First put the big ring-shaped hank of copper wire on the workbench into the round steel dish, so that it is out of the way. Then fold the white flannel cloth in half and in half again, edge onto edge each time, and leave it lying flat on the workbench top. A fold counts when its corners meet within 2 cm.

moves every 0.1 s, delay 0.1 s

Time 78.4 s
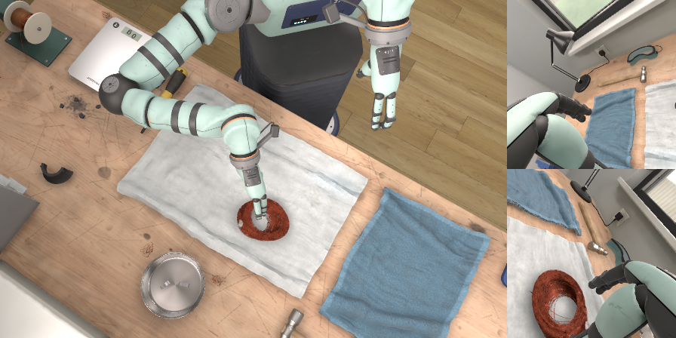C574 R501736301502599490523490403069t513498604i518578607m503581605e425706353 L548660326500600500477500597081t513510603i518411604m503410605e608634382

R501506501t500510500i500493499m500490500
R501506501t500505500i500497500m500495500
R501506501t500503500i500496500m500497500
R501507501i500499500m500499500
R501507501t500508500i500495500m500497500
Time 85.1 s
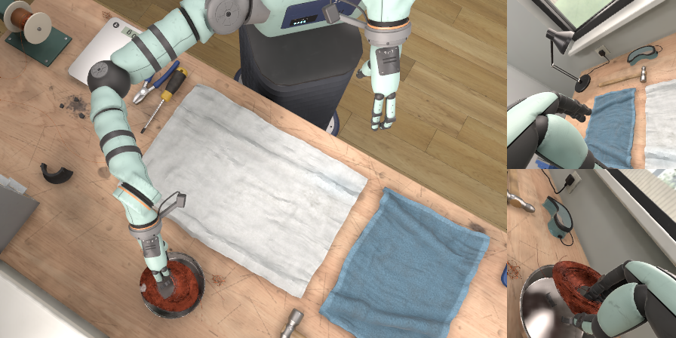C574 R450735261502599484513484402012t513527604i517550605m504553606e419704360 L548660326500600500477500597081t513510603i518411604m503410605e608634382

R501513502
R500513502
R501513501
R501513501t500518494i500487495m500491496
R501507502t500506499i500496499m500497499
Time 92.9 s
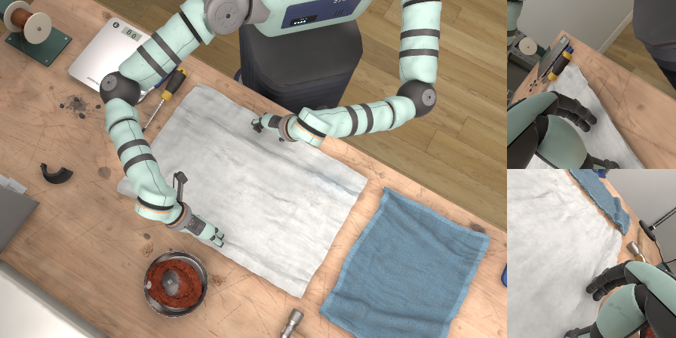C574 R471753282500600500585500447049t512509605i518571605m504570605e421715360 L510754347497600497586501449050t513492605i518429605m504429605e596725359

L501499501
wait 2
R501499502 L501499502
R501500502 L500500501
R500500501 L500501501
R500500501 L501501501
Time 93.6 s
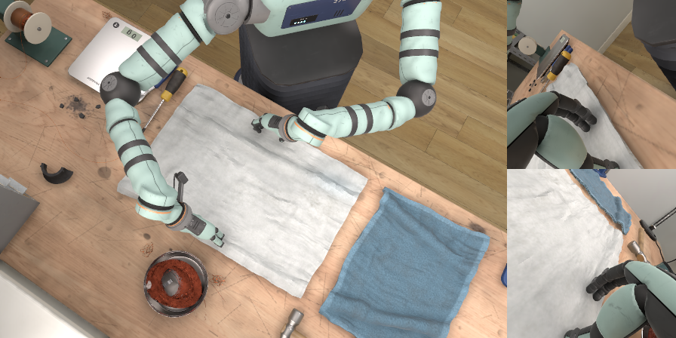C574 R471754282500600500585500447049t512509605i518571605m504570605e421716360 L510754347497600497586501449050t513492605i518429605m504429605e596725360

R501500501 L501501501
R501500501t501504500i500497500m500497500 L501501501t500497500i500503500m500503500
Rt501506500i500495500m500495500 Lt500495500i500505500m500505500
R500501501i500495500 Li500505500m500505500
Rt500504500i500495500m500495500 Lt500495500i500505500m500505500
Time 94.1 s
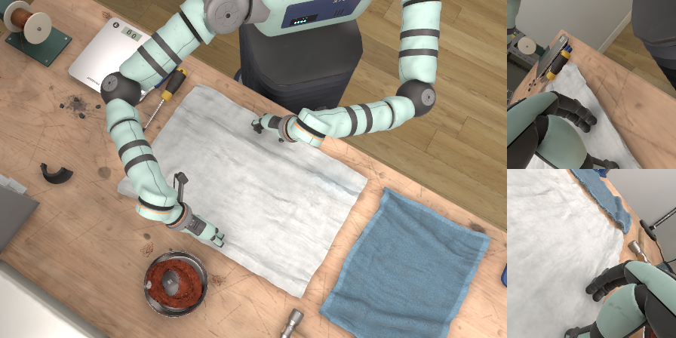C574 R471755282500600499585500447045t513511605i518569605m504569605e422716360 L510755348497600497586501449048t512491605i518431605m504432605e596725360

Rt500504500i500495500m500495500 L500502501t500495500i500505500m500505500
Rt500504500i500495500m500495500 Li500505500m500505500
R501502501t500504500i500495500m500495500 Li500505500m500505500
Rt500505500i500495500m500495500 L501501500t501495500i500505500m500505500
Ri500495500m500495500 Li500505500m500505500
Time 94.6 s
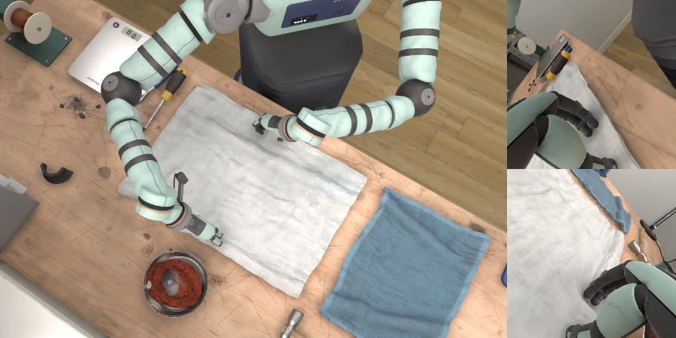C574 R470755282500600499585500447036t513513605i518562605m504562605e422716360 L510755348497600497586501449038t512488605i517436605m504439605e596725360

R500501501t500506499i500495500m500495500 Lt501495500i500505500m500505500
Rt500507499i500495500m500495500 L501502500t501495500i500505500m500505500
Ri500495500m500495500 Lt500495500i500505500m500505500
Rt500505500i500495500m500495500 Lt500494500i500505500m500506500
R500501501t500504500i500494500m500495500 L500501501t500494500i500505500m500506500
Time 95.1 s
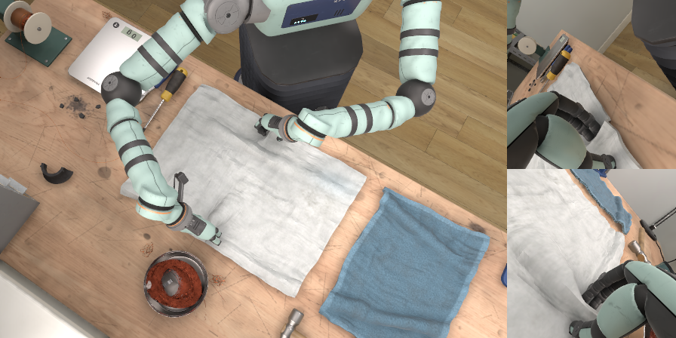C574 R471755282500600499585500447023t512520604i518555605m504554605e422716360 L510755348497600497586501449028t512485605i517442605m504446606e596725360

Rt500504500i500494500m500495500 Lt501493500i500506500m500506500
Rt500504500i500494500m500495500 Lt501493500i500506500m500506500
Rt500504500i500494500m500495500 Lt501493500i500506500m500506500
Rt500504500i500494500m500495500 L501502500t500493500i500506500m500506500
Rt500505500i500493499m500495500 Lt500492499i500506499m500506499
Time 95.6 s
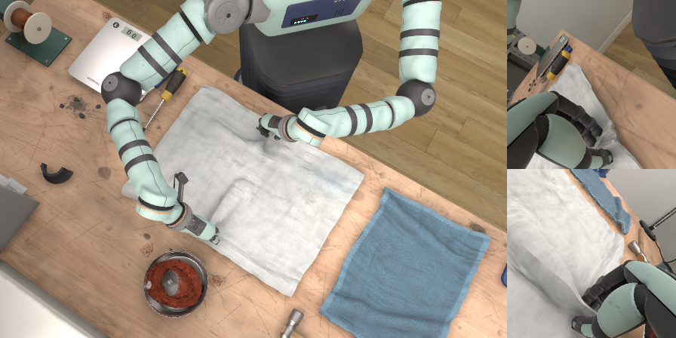C574 R471755282500600499585499447010t513525604i518548606m504547605e422716360 L510755348497600497586501449013t512478605i517449606m504455606e596725360

Rt500505500i500493498m500495500 Lt500492499i500507499m500506499
Rt500505500i500494498m500495500 Lt500495499
Rt500506500m500495500 L500501501t501497500i500505500
Rt500504499i499498500m500499500 Lt501497499i500505499
Rt501512496i498493497m500497498
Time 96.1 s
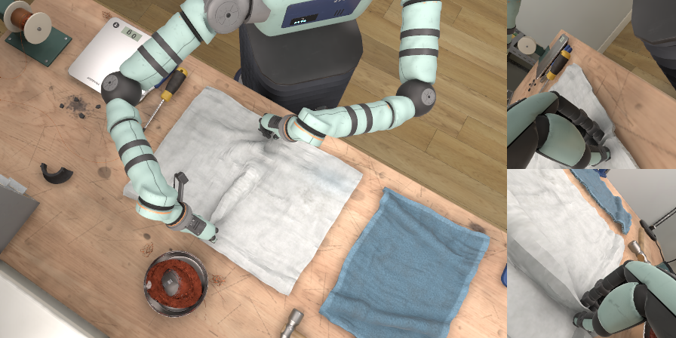C574 R471755282500600499585500447000t513529605i518542605m504540606e422716360 L510755348497600497586501449004t512475605i517456606m503460606e596725360

Rt502520492i498487494m500494496 L501502500t501491498i500503499m500502499
Rt502522491i499486493m500493496 Lt502484496i499507498m500504498
Ri499487494 Lt502477492i499511495m501507496
Lt503477491i499512494
Rm502494497 Lt503476492m500508496
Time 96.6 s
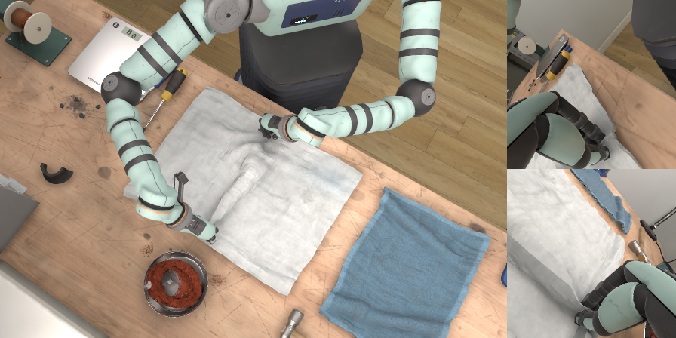C574 R470755282500600499585500447000t512530604i517541605m502539605e422716360 L510755348497600497586501449000t512473605i518460605m504461606e596725360

R501502501 L501502501t503476491
Li500510495
R501501501
hold
hold
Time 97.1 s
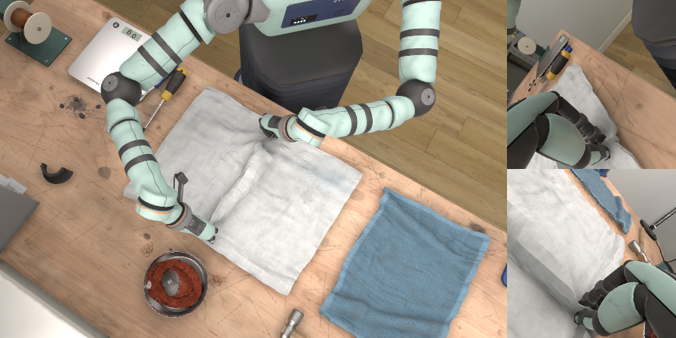C574 R470755282500600499585500447000t513531604i519541605m503539605e422716360 L510755348497600497586501449000t512474605i518462604m507461606e596725360

R501502501
Lt503474491
hold
hold
R501501501 L501501500
hold
L501502500
R501502501
hold
hold
R501501501
hold
R501502501
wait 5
R500492501 L501493501
R500483501 L501484501
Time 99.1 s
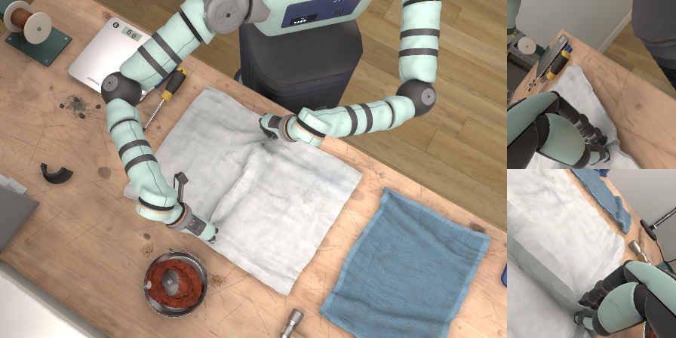C574 R470755282500600499585500447000t513531604i519541605m503539605e422716360 L510755348497600497586501449000t510474606i518465603m506461606e596725360

R500473500 L501474502
R500468501 L502470504
R500470501 L502472504
R501478501 L501478503
R500487500 L501488501
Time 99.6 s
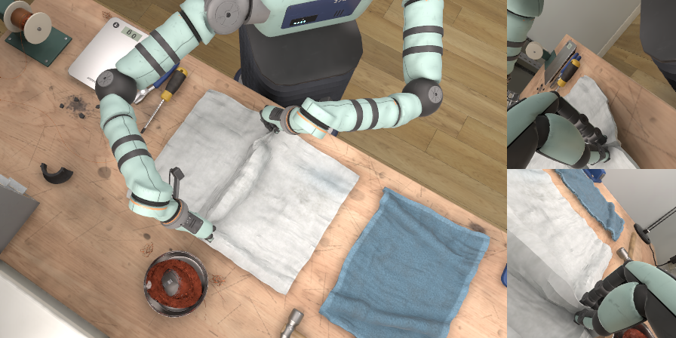C574 R470742282500600499585500447000t513531604i519541605m503539605e421710358 L511742348497600497586501449000t510474606i518465603m506461606e597717357

hold
L501498501
hold
hold
hold
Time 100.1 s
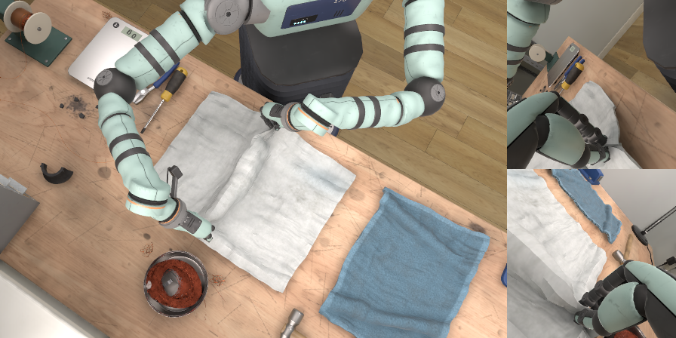C574 R470739281500600500585500447000t513531604i519541605m503539605e421708358 L511739348497600497586501449000t510474606i518465603m506461606e597715356

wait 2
R500492503 L499493503
R499484505 L498484505
R497475507499500500500 L496475508499499501500
R495467508 L495468510499499502500
R494458510499501500500 L493459512499498502500
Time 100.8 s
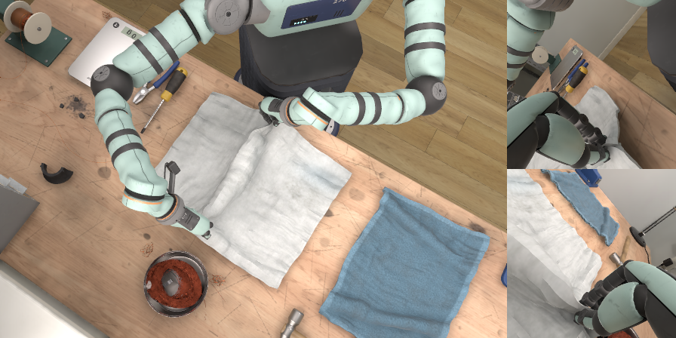C574 R469733283500600499585500447000t513531604i519541605m503539605e420705359 L509733350497600496586501450000t510474606i518465603m506461606e596711355

R493452511498501500500 L492453514499498503500
R492449512 L491450515498498503500
R493449513499500499500 L491450515498498503500
R493451512498500499500 L492452515499498503500e489471500
R494455510 L492455514499498502500
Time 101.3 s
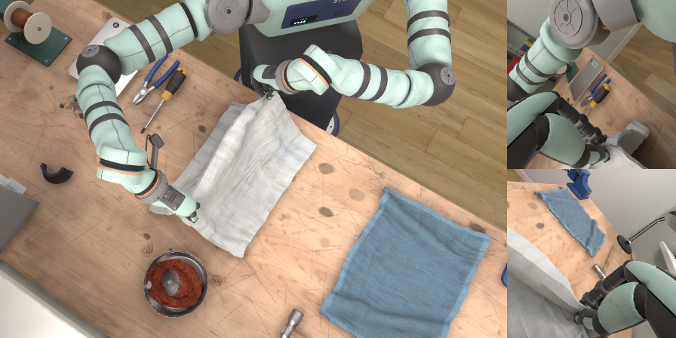C574 R465708288500600496585498447000t513531604i519541605m503539605e417691363 L504708356492599493588503453000t510474606i518465603m507461606e593694353

R495463509499501500500 L494463511499499502500
R496471507 L496472508499499502500
R498480505 L497480506
R499487504 L499487504
L500494503500500501500
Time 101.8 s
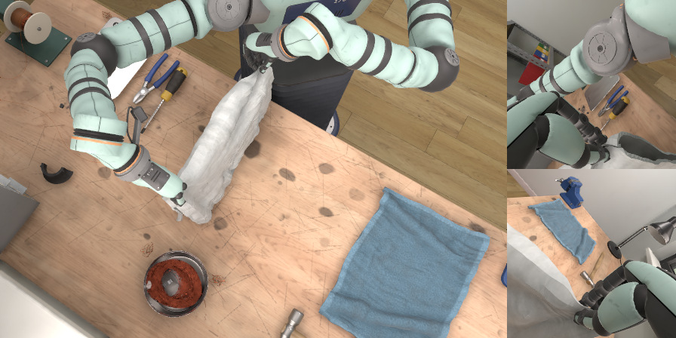C574 R462690292501600495584496446000t513531604i519541605m503539605e418684363 L500690361490599491589505455000t510474606i518465603m507461606e589681354

hold
hold
R501498502
hold
hold
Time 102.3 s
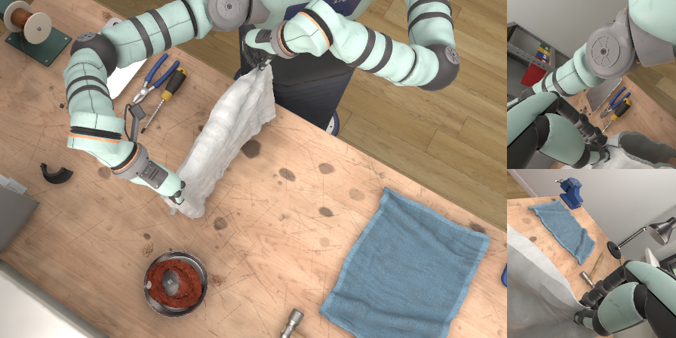C574 R461689292501600495584496446000t513531604i519541605m503539605e418683363 L500689362489599491589506455000t510474606i518465603m507461606e589680355

L501498501
hold
hold
hold
hold
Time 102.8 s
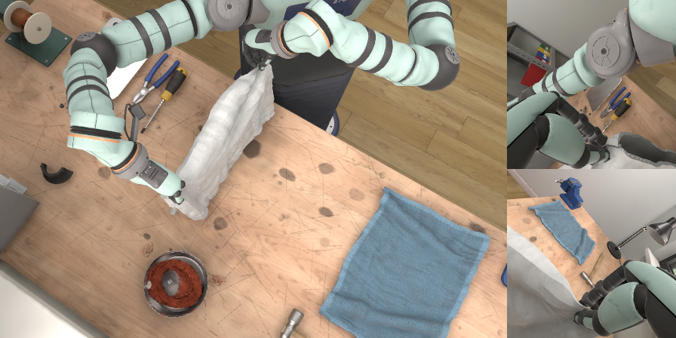C574 R461689292501600495584496446000t513531604i519541605m503539605e418683363 L500689362489599491589506455000t510474606i518465603m507461606e588680355

hold
hold
hold
hold
hold
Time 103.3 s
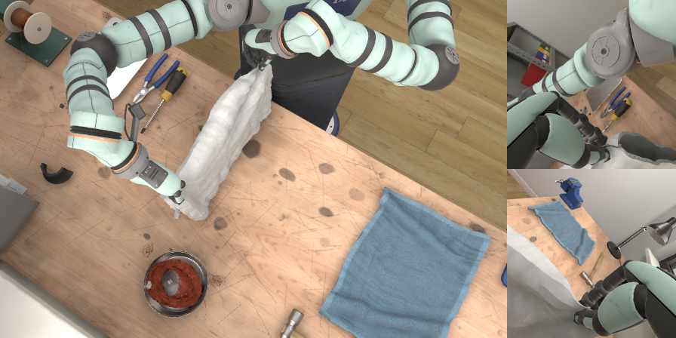C574 R461689292501600495584496446000t513531604i519541605m503539605e418683363 L500689362489599491589506455000t510474606i518465603m507461606e588680355

hold
hold
hold
hold
hold
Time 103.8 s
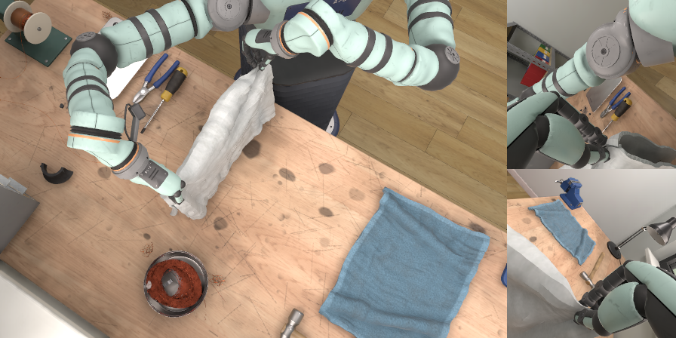C574 R461689292501600495584496446000t513531604i519541605m503539605e418683363 L500689362489599491589506455000t510474606i518465603m507461606e588680355

hold
hold
hold
hold
hold
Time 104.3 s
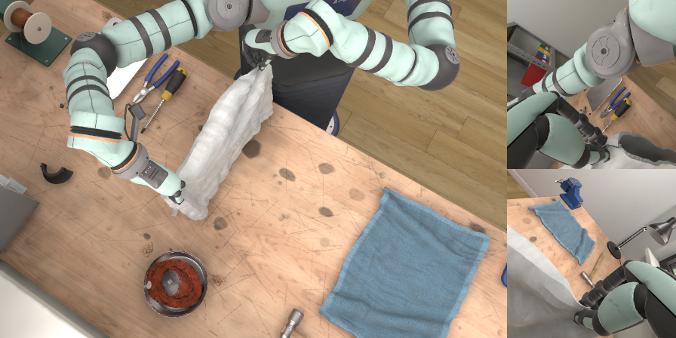C574 R461689292501600495584496446000t513531604i519541605m503539605e418683363 L500689362489599491589506455000t510474606i518465603m507461606e588680355

hold
hold
hold
hold
hold
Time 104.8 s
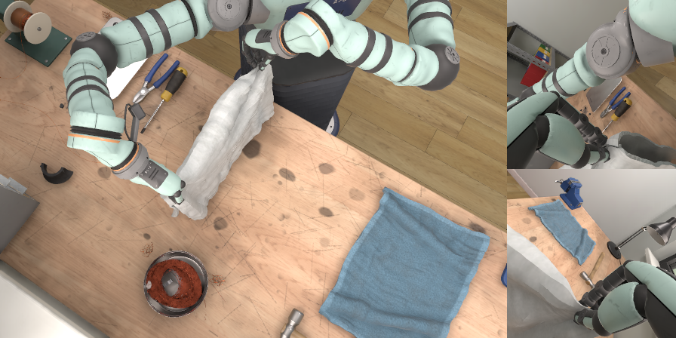C574 R461689292501600495584496446000t513531604i519541605m503539605e418683363 L500689362489599491589506455000t510474606i518465603m507461606e588680355

hold
hold
hold
hold
hold
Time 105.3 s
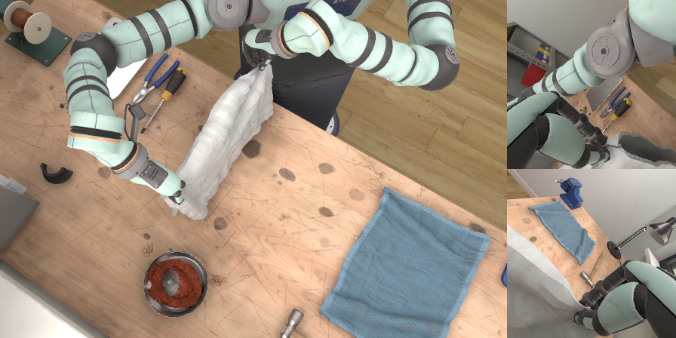C574 R461689292501600495584496446000t513531604i519541605m503539605e418683363 L500689362489599491589506455000t510474606i518465603m507461606e588680355

hold
hold
hold
R501498502498500499500 L501499501501500502500
R501498502497500497500 L502498501503500505500
R500498502496500494500 L503498500505501509500
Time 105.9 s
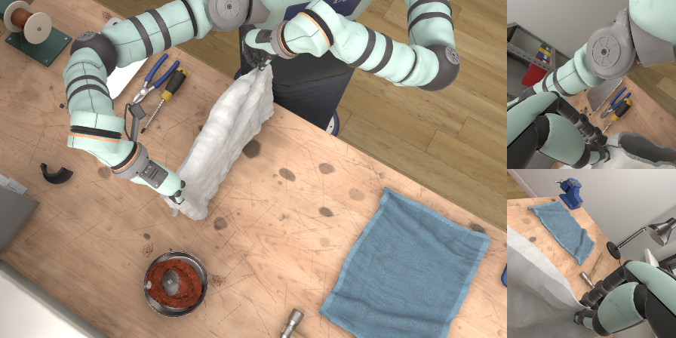C574 R462689292502600494584495446000t513531604i519541605m503539605e418683364 L500689362488599492589507455000t510474606i518465603m507461606e589681354

R499498502494499491500 L504498500506502513500
R499498503493499490500 L504498500507502515500e512530498
R499498503493500490500e493512511 L504499500508502515500e513528499
R499499503493499490500e494524504 L504499500508503515500e511530500
R498500503494499490500 L504499499508503516500e510530502
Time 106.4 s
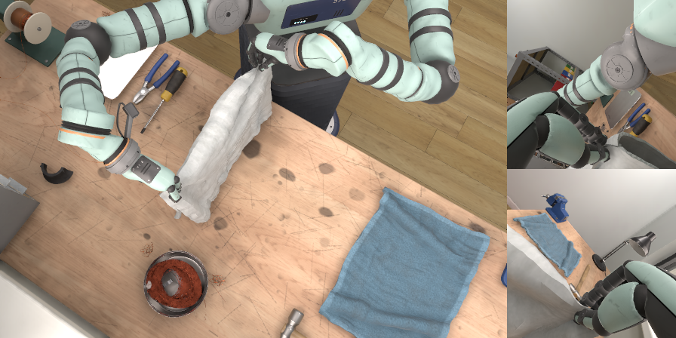C574 R461688292518597483582476448000t513531604i519541605m503539605e413685371 L501689361465594504583533455000t510474606i518465603m507461606e595694353

R498499503494500490500 L504499499507502515500e510527503
R499499504494500491500 L504499501507502513500e506527504
R499499503495499493500 L503499501506502510500
R500498502497499495500 L502499501503501507500
L501499501
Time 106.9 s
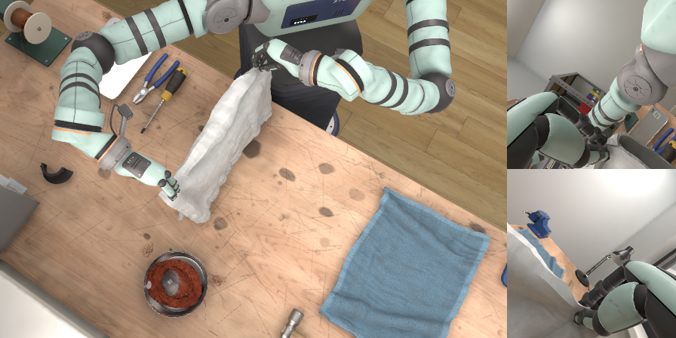C574 R461689292534590473577456453000t513531604i519541605m503539605e411698373 L502688361442580517569559457000t510474606i519464603m507460606e599709355

R501498502m501494497 L501498501501500501500
hold
hold
Rt502521492
hold
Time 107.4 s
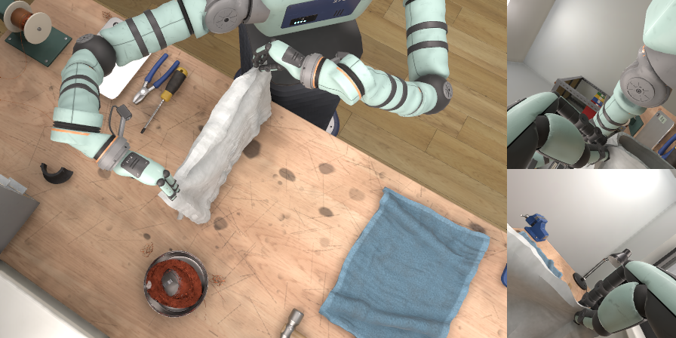C574 R461689293536589472576455453000t513531604i519541605m503539605e411699373 L502688361440578519567562458000t510474606i519464603m507460606e599711355

hold
R502498502m501493496
Ri497486493
Rt502521491
hold
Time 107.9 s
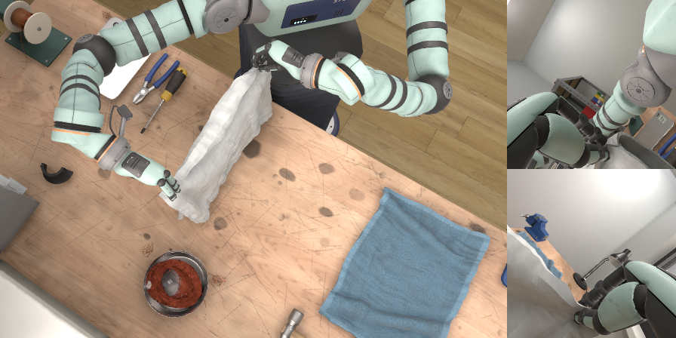C574 R461689293536589472576455453000t513531605i519541605m502538605e411699373 L502688361440578519567562458000t510474606i519464603m507460606e599711355

hold
hold
hold
hold
hold
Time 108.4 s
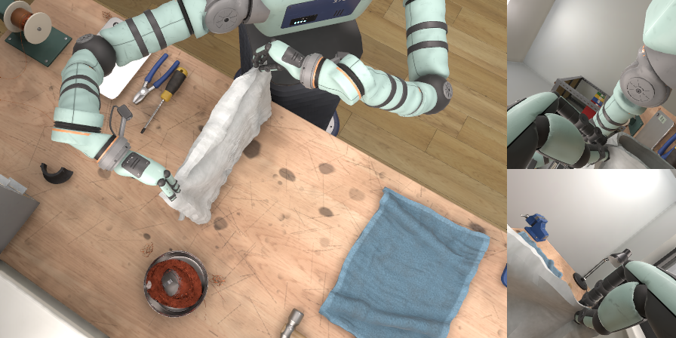C574 R461689292536589472576455453000t513531605i519541605m502538605e411699373 L502688361440578519567561458000t510474606i519464603m507460606e599711355

hold
R502499502 L502499501
R507502498 L507502498
R514505494 L514506494
R518507491 L519508490
R520508489 L521509489
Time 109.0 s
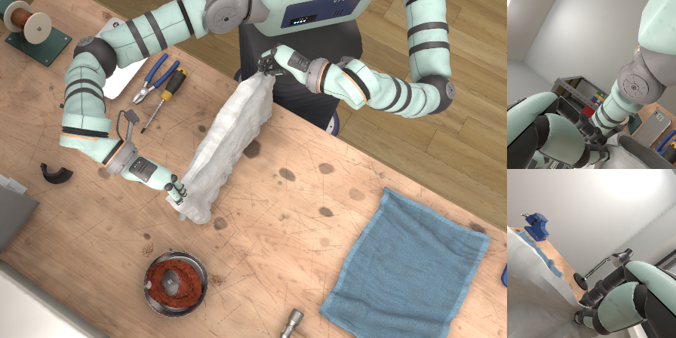C574 R465691290536589473576455453000t513531605i519541605m502538605e412699371 L506691359440578519567562458000t510474606i519464603m507460606e601713356

R521508489 L521508489
R520508490 L520508489
R520508490 L520509489
R520508490 L521509489
R520509489 L521509488
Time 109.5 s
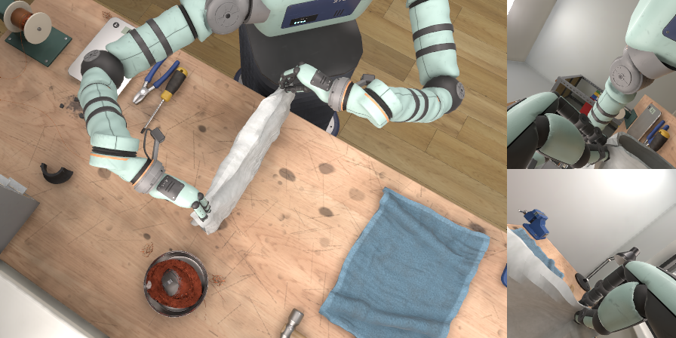C574 R476697284536589473576455453000t513531605i519541605m502538605e416701365 L517696352440578518567562458000t510474606i519464603m507460606e609718358

R520510489 L521510488
R520510489 L521511489
R521511489 L520511489500501499500
R522513488501499500500 L522514487500502498500
R524516487502498500500 L524516486501503496500
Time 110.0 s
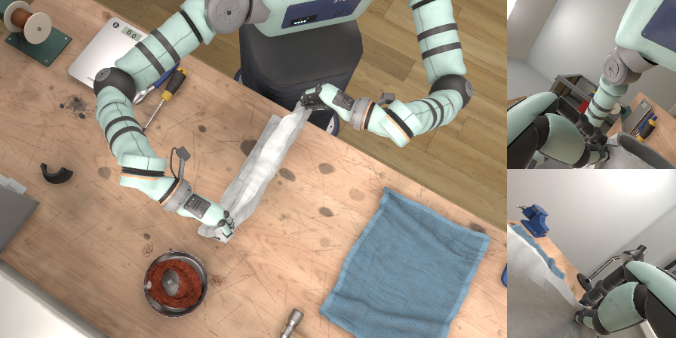C574 R487704277536589473576455454000t513531605i519541605m502538605e422706357 L528703344441578519567561458000t510474606i519464603m507460606e616722361

R525518486503498500500 L524518486502503496500
R524518486503498500500 L523518486501503496500
R523518487502498500500 L523519486501503496500
R523519487502498500500 L523520486501502496500
R524521487502499501500 L522522487500501496500
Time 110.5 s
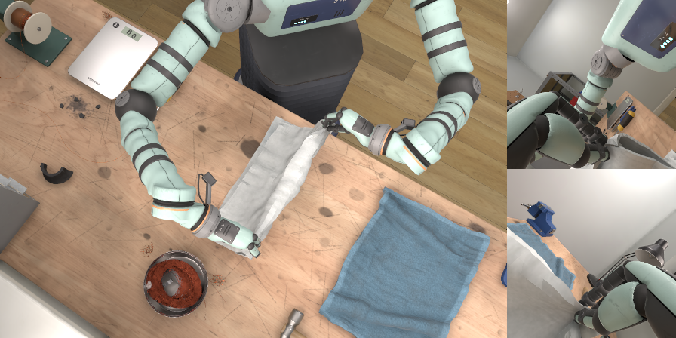C574 R501715268537591480578458455000t513531605i519541605m502538605e433712347 L542714336447581525568558456000t510474606i519464603m507460606e621722363

R524523487502500503500 L523523487499501496500
R524525487502500504500 L523525487498500496500
R524526487501500503500 L522526488497500496500
R523526488501501503500 L521527489497500496500
R521526489501501504500 L520527489497500496500
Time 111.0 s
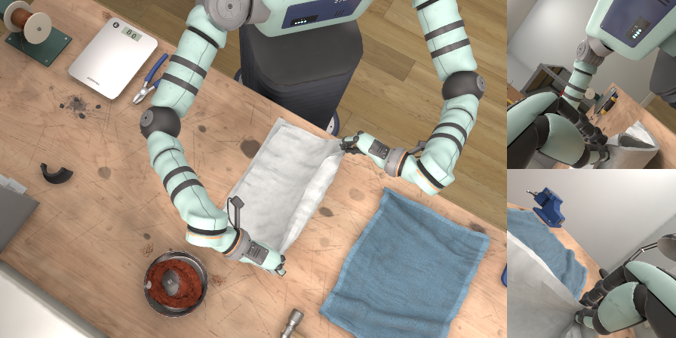C574 R514730261533593484581464454000t513531605i519541605m502538605e446717339 L554729328453585523572552454000t510474606i519464603m507460606e625723365

R519525490502501506500 L517525491496499494500
R517523491502502508500 L514523493495499491500
R516522493502503509500 L513523494494500490500
R515522494502503509500 L511522494493500490500
R514519494502502508500 L510520495494499490500
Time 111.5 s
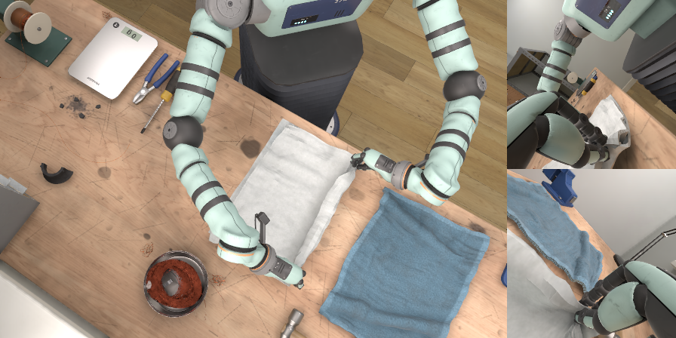C574 R523744255520597487583477450000t513531605i519541605m502538605e458718334 L563744323466593515579537451000t510474606i519464603m507461606e626725366

R512516495501502507500 L509517496495499492500
R506509498 L505509498497500495500
R502501500500501501500
R500498502 L500498502
hold
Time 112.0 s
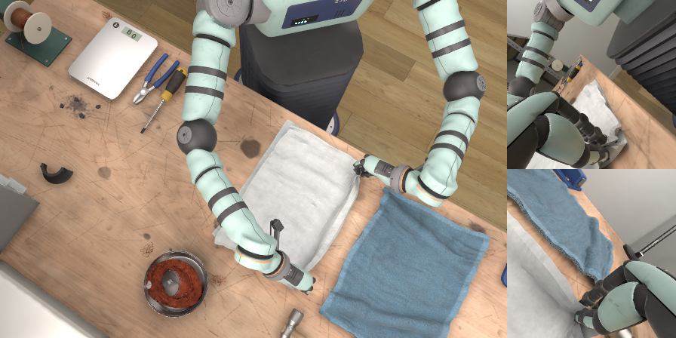C574 R527751253511599489584484447000t513531605i519542605m502538605e466718332 L566751321475596510582526449000t510474606i519464603m507461606e626725367

hold
R495492504499499498500 L496492504501500503500
R489485508498499496500 L491485507502500505500
R483477511498499494500 L486479510504500507500
R479472514498498492500 L482473513506500509500
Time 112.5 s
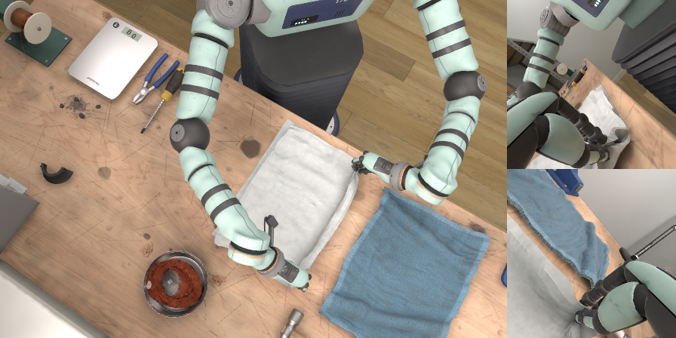C574 R524747255515598487583480448000t513531605i519542605m502538605e462719333 L564747323470595512581532450000t510474606i519464603m507460606e626725367

R477470515497497491500 L481470514507501511500
R477470516497497490500 L480470514507501511500
R476469516497498491500 L479470515505500510500
R475468516496499493500 L478469516504500509500
R474467518496500494500 L477468517503499508500
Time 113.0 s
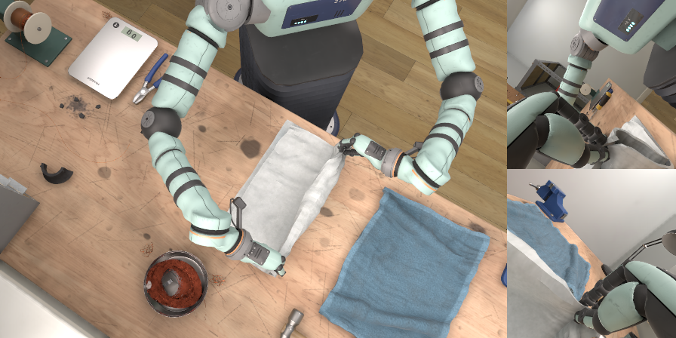C574 R511731262532593482581464453000t513531605i519541605m502538605e446719340 L551730330453586522573551454000t510474606i519464603m507460606e625725366

R474467519496501495500 L476468518501499506500
R474467518496501496500 L476468518501499506500
R473467518496501496500 L476468518501498506500
R473467518496501496500 L475468518501498506500
R474467519496501496500 L475468518501499506500
